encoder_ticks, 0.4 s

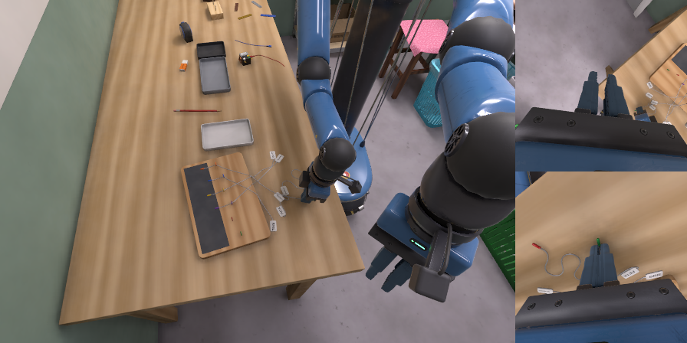R joints -31 41 63 -9 -105 98, 591 52 22, 6 -15 -99, 93 36 0, 3. L joints 0 85 26 0 -95 165, 816 216 331, 28 0 -96, -24 -97 -7, 14. Torso joints 574. Camera 976 100 739, -47 -25 -85, -48 88 0
1695,2510,2762,1944,858,3158,3,2049,3017,2348,2051,964,3929,14,574

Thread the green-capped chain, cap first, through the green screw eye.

1703,2537,2764,1950,834,3049,0,2049,3019,2343,2051,967,3929,14,574
